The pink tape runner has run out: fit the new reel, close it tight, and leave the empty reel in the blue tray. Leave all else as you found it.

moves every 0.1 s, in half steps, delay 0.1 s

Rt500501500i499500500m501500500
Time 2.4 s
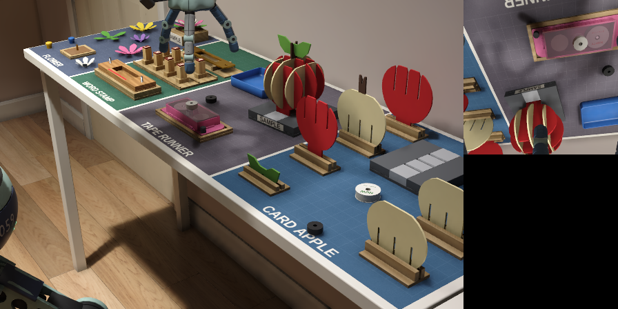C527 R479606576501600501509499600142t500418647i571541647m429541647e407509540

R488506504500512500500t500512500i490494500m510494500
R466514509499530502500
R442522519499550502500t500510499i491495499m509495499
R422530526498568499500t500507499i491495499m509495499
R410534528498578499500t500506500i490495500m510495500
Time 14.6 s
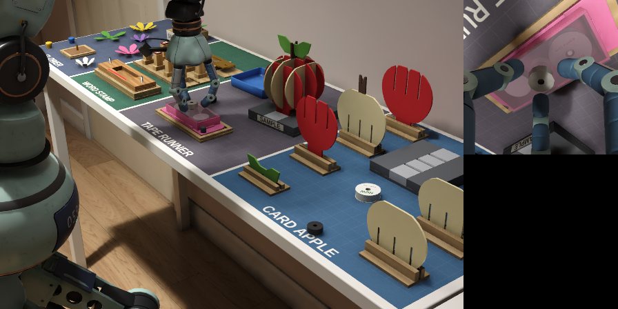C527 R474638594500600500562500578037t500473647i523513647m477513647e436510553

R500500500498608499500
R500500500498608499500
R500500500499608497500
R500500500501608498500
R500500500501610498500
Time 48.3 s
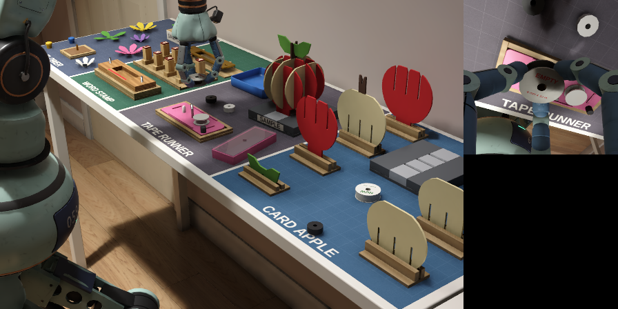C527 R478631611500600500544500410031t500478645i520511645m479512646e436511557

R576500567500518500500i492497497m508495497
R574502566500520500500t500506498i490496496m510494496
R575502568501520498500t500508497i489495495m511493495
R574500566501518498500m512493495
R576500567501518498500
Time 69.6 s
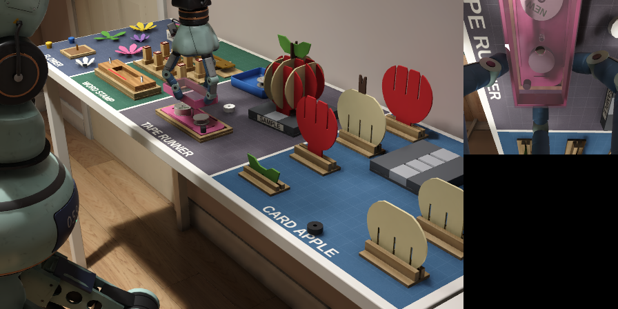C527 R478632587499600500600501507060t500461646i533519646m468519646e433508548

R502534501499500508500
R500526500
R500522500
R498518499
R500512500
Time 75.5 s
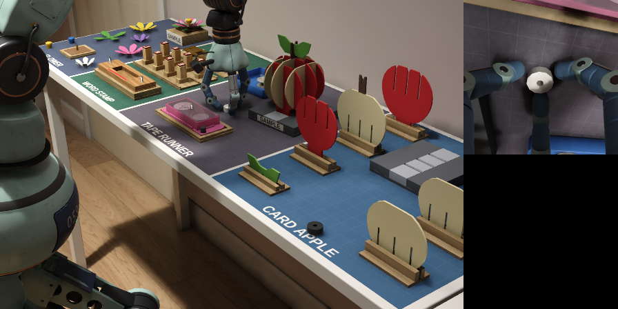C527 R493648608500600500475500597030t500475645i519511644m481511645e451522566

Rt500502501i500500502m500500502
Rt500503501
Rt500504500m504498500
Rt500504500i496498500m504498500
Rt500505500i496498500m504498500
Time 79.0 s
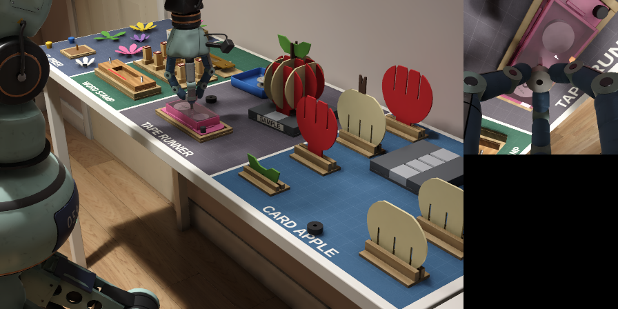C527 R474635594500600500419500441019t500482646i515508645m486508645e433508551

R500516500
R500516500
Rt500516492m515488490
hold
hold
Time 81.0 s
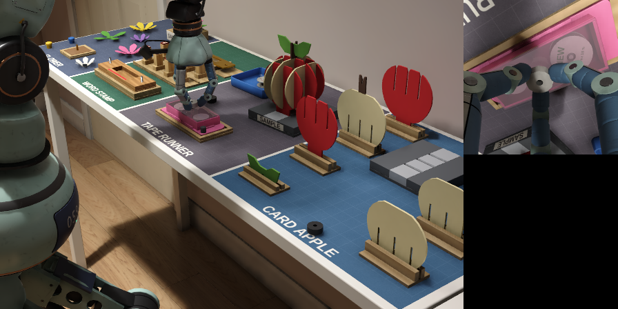C527 R474639594500600500550500587019t500482646i515508645m486508645e436510553

R503502499498612499500
R500502500501610498500
R501502498501612498500
R501502498500612500500
R500502500500612500500
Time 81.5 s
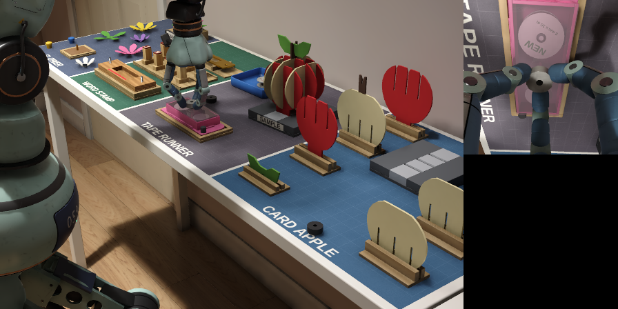C527 R474639594500600500600500501019t500482646i515508645m485508645e436510553

R500502500498612499500
R498502499498614499500
R498502499498614499500
R498502499501612498500
R497502501501612498500
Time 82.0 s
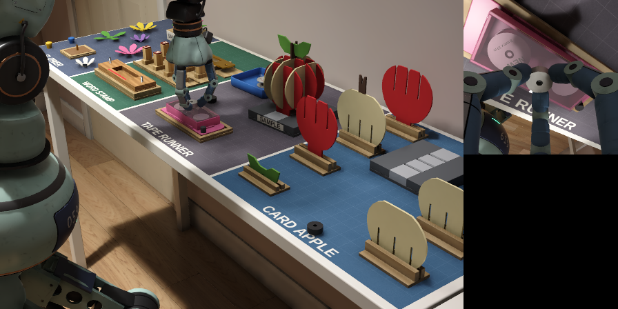C527 R474639594500600500551500414019t500482646i515508645m485508646e436510553

R497502501498612499500
R499502502497614501500
R499502502500604500500i485488490m515486490
R499502502500566500500
R499502502500526500500
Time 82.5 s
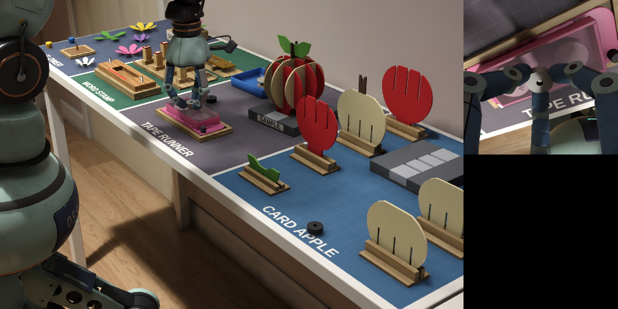C527 R474639594500600501458501409019t500482646i515508645m485508646e436510552

hold
hold
R499502502500496500500t500512494i488491493m512490493
R499502502500492500500t500504498i496497498m504496498
R500502500500486500500t500499500i501500500m499500500
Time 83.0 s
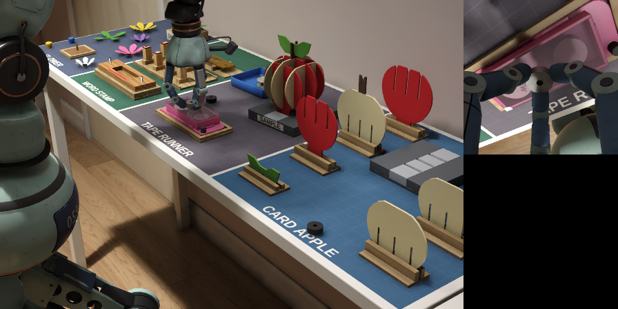C527 R474639594500600501455501411019t500482646i515509645m485508646e436510552

R500502500500476500500t500497500i503501500m497501500
R499502502499446502500t500495500i504502500m496502500
R499500502499414502500t500493500i507503500m493505500
R500500500500400500500i506503501
R500498500500398500500t500497501i504502501m496503501
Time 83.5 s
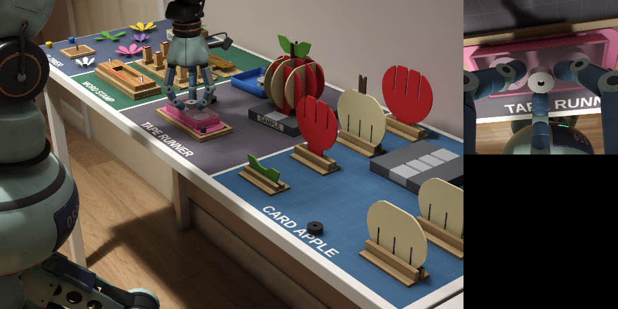C527 R474639594500600500503500400033t500475646i521512646m479512646e436510553

R500498500502396501500
R502500501502396501500
R500500500500398500500
R500500500500396500500
R500500500502394501500
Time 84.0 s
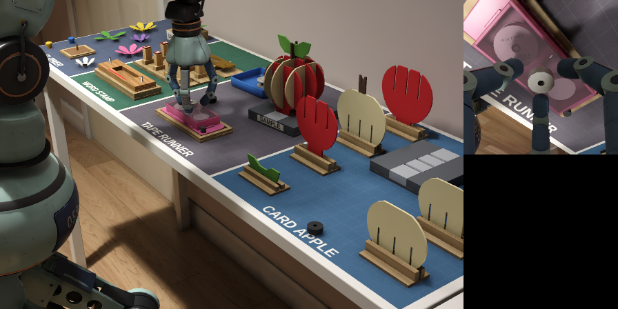C527 R474639594500600500584500446038t500473647i523513647m476514647e436510553

R500500500502396501500
R500500500500396500500
R500500500499396502500
R500500500499396502500
R502498501500398500500
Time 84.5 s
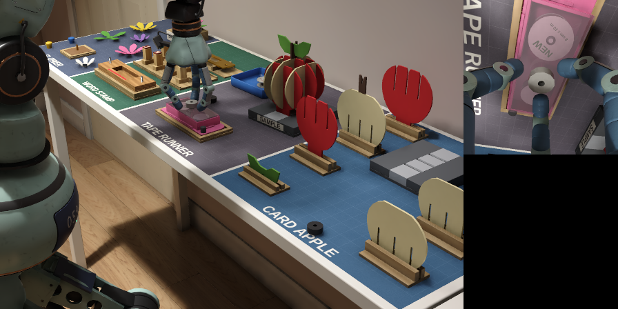C527 R474639594500600500592500540038t500473647i523513647m476514647e436510553

R500498500502398501500
R500500500502396501500
R500500500500394500500
R500500500500398500500
R500500500500396500500
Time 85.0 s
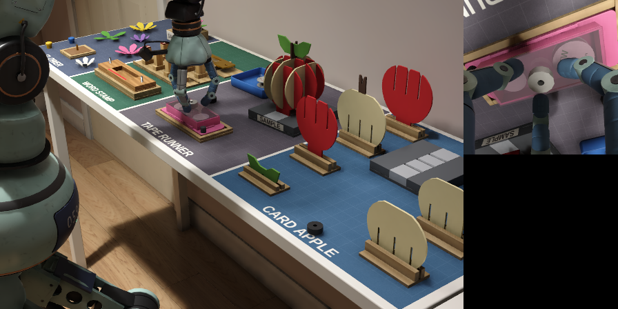C527 R474638594500600500519500598038t500473647i523513647m476514647e436510552

R500500500500396500500
R500500500500396500500
R500500500499396502500
R500500500499396502500
R502498501502396501500
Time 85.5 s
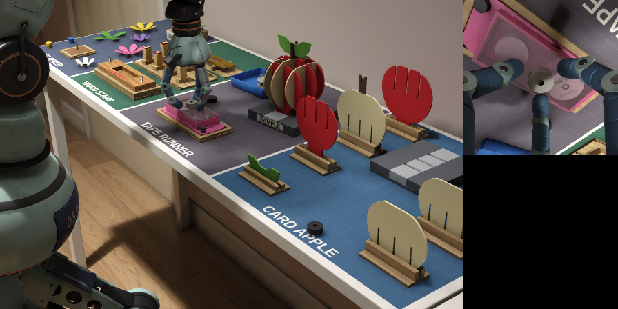C527 R474638594500600500429500571038t500473647i523513647m476514647e436510553

R502498501502396501500
R500500500500396500500
R499500502500398500500
R499500502502402501500
R500500500502442501500
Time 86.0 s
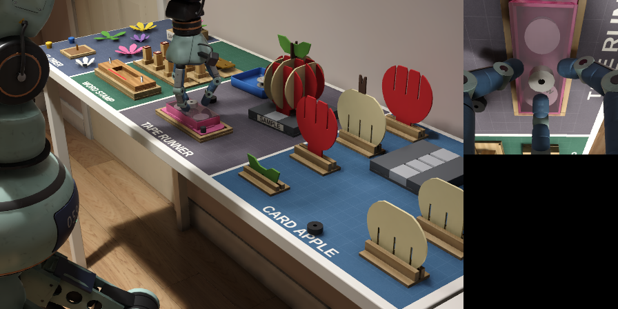C527 R474638594500600500402500482038t500473647i523513647m476514647e436510553

R501500498500480500500
hold
hold
R500500500500500500500t500506500i496498500m505497500
hold
Rt500506500i495498500m505497500
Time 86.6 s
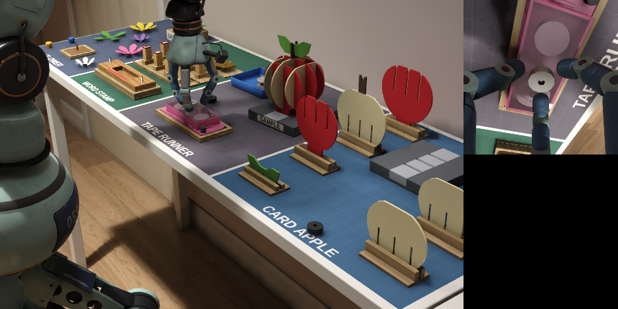C527 R474638594500600500406500465033t500476647i522512647m479512647e436510552

Rt500506500i495498500m505497500
Rt500506500i496497500m505497500
Rt500506500i496497500m505497500
Rt500503498i496497498m505497498
Rt500509495i488493494m512493493
Rt500515492i481489489m519489488
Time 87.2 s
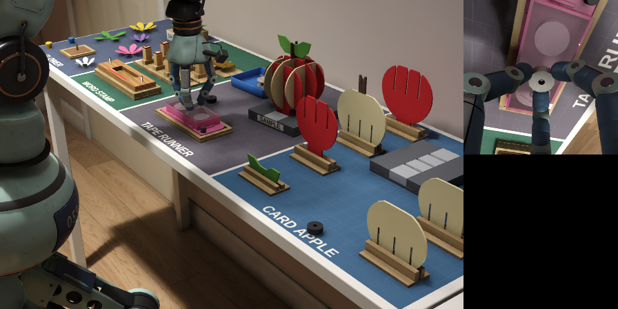C527 R474638594500600500406500465021t500482647i517510647m484509648e436510552

Rt500517492i480489488m520488487
R500498500500508500500t500516492
R500498500500544500500
R500500500500582500500
R500500500498602499500
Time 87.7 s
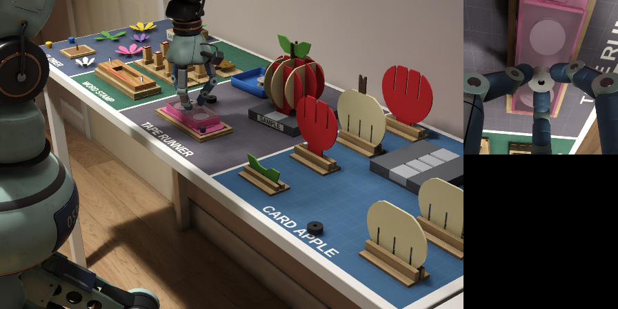C527 R474638594500600500401500487019t500483646i516509646m486510646e436510552

R500500500498606499500
R499498502500608500500
R500498500500606500500
R500500500498606499500m517487489
R500500500498604499500
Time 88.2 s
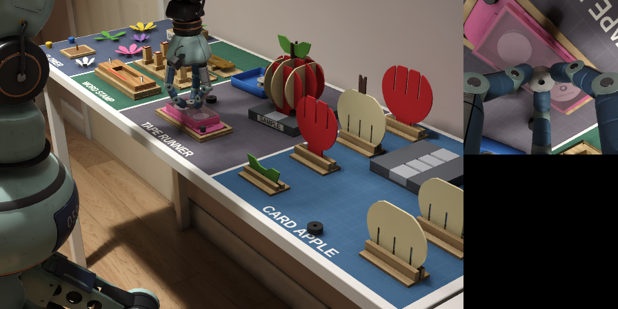C527 R474638594500600500434500575019t500483646i516509646m486510646e436510552

R499500502500606500500
R500500500501606498500
R500500500498606499500
R499498502500606500500
R499500502500604500500
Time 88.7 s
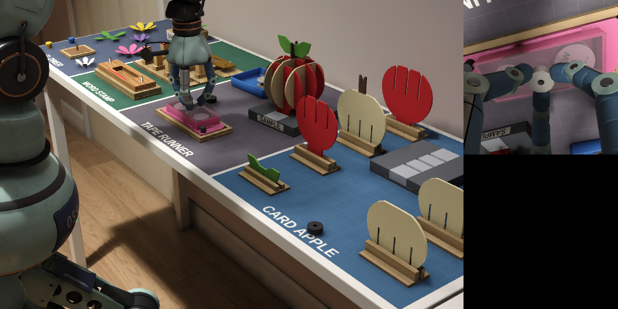C527 R474638594500600500527500596019t500483647i515509646m485509646e436510553

R500500500500606500500
R500500500498606499500
R500498500498608499500
R499498502501604498500
R502500501501608498500
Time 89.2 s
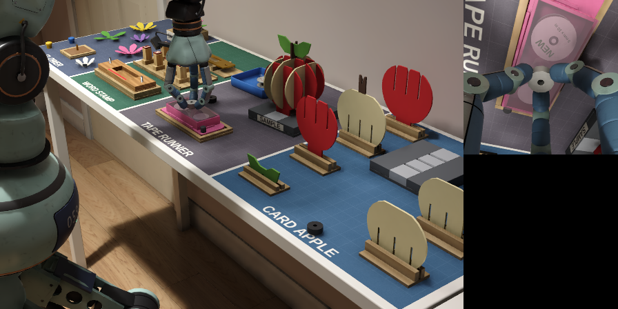C527 R474638594500600500595500530019t500483646i515509646m485509646e436510553

R500500500500608500500
R500500500500606500500i482488489m518486489
R500500500498606499500
R500500500498604499500
R501500503500604500500
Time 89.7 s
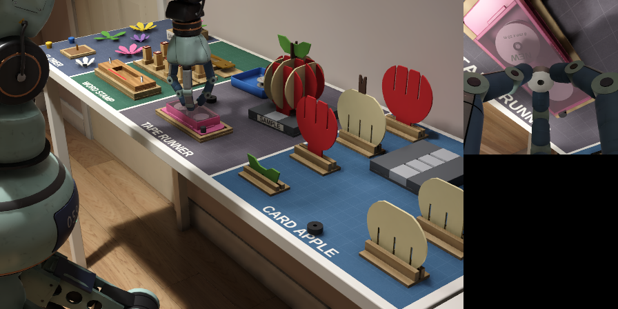C527 R474639594500600500578500437019t500483646i516509646m485509647e436510553

R500500500501608498500
R500500500499608497500
R499500502498604499500
R502500501500606500500
R502500501500600500500
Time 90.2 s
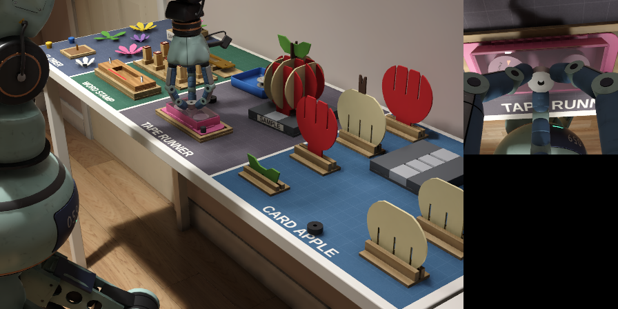C527 R474639594500600500490500401019t500483646i515509646m485509647e436510553

R500500500500564500500
hold
hold
R500500500498500499500
hold
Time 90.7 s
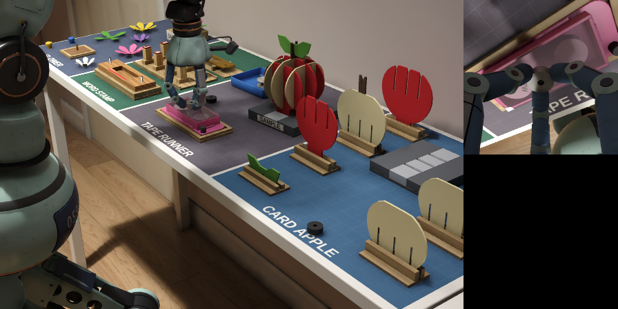C527 R474639594500600500453500411019t500483646i515509646m485509647e436510553

R500500500500500500500
hold
hold
R502500501500496500500t500513494i487491492m514489491
R502500501500492500500t500504498i495497498m505496498
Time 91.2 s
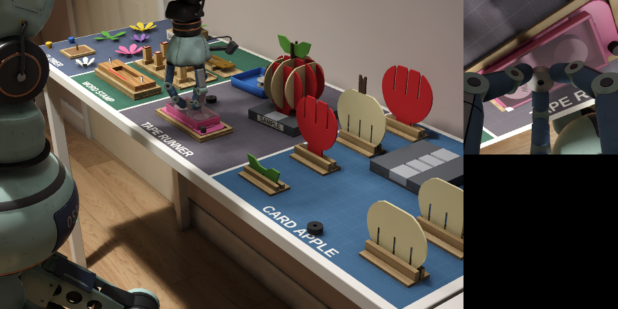C527 R474639594500600500454500411019t500483646i515509646m485509647e436510553

R500500500500486500500t500499500i501500500m499500500
R500500500500478500500t500497500i503501500m498502500
R499500502500446500500t500495500i504502500m496503500
R499500502500414500500t500491500i508504500m493505500
R500500500500398500500t500493500i505503500
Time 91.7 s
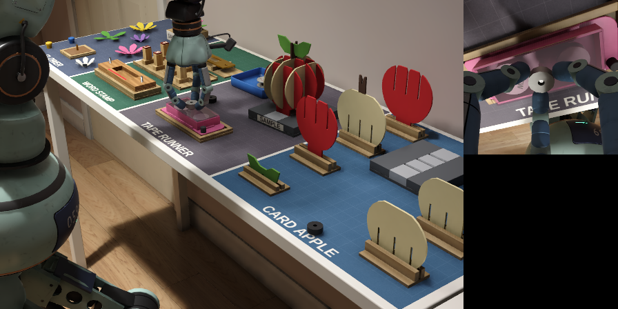C527 R474638594500600500484500401028t500478647i519511646m481511647e436510553

R501500498502396501500m497502500
R500500500502396501500
R500500500500396500500
R500500500499396502500
R500500500499394502500
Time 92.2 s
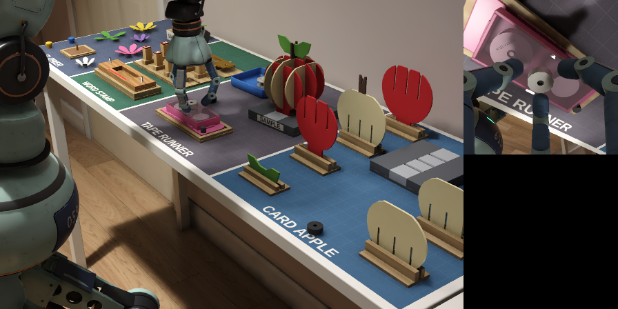C527 R474638594500600500572500430038t500473647i523514646m476514647e436510553

R500500500502394501500
R500498500502394501500
R500498500500398500500
R500500500500398500500
R500500500500396500500
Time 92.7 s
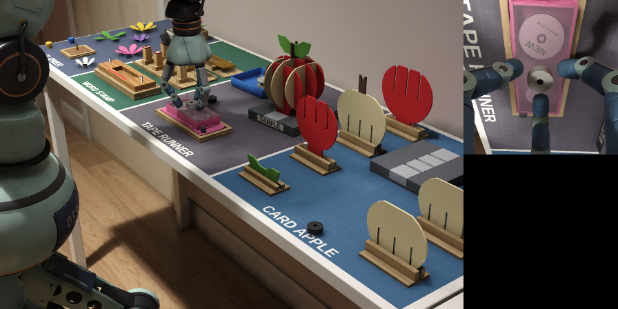C527 R474638594500600500598500522038t500473647i523514646m476514647e436510552

R500500500500398500500
R500500500501396503500
R500500500501396503500
R500500500500396500500
R500500500500396500500
